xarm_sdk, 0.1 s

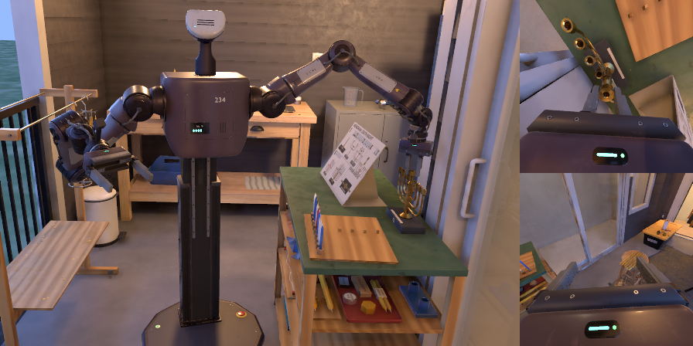R 493 -265 325, 77 54 -34, 58 -81 3, 110. L 254 734 208, 3 1 -100, -75 -66 -3, 26. Base. Camera 1600 -259 725, -90 27 -33, 28 96 4
right.set_servo_cartesian([492.7, -264.9, 324.6, 175.1, -70.2, 40.0])
right.set_gripper_position(850)
left.set_servo_cartesian([253.5, 733.7, 207.9, -178.4, -0.4, -48.9])
left.set_gripper_position(202)
base.move(0.0, 0.0, 0.0)

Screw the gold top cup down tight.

right.set_servo_cartesian([492.5, -265.4, 324.5, 175.2, -70.2, 40.0])
left.set_servo_cartesian([253.3, 732.8, 208.7, -178.1, -0.5, -48.4])
left.set_gripper_position(294)
base.move(0.0, -0.1, 0.0)
